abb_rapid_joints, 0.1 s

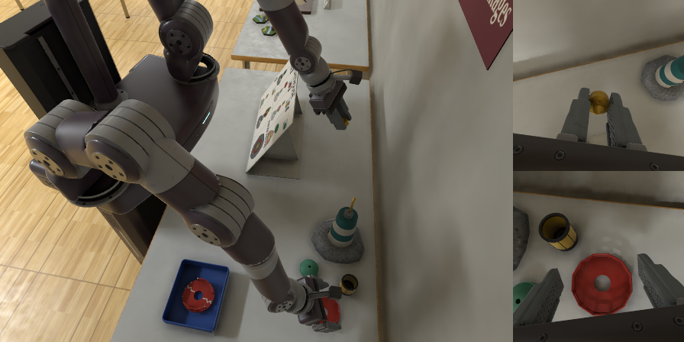R joints 2 69 47 49 131 27 18, 555 -130 56, 52 32 -79, 53 -85 0, 93. L joints 12 -19 88 79 -8 0 163, 450 273 302, 51 11 -85, -15 -97 -22, 24. Torso joints 848. Base. Camera 501 -413 917, -26 56 -78, 92 39 -3
T_ROB_R: MoveAbsJ [1.9,69.1,47.2,48.9,130.9,26.5,17.9], vmax, fine, tool0;
T_ROB_R: g_MoveTo 92.6;
T_ROB_L: MoveAbsJ [12.2,-19.0,88.1,79.4,-7.7,-0.3,163.4], vmax, fine, tool0;
T_ROB_L: g_MoveTo 24.2;
Set_torso [847.9];
Set_base [0.0,0.0,0.0];

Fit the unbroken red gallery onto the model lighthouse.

T_ROB_R: MoveAbsJ [1.9,73.4,46.3,45.8,131.5,26.7,17.4], vmax, fine, tool0;
T_ROB_L: MoveAbsJ [12.2,-19.6,88.8,78.9,-7.6,0.0,163.4], vmax, fine, tool0;
T_ROB_L: g_MoveTo 15.3;
Set_base [0.1,0.0,0.0];
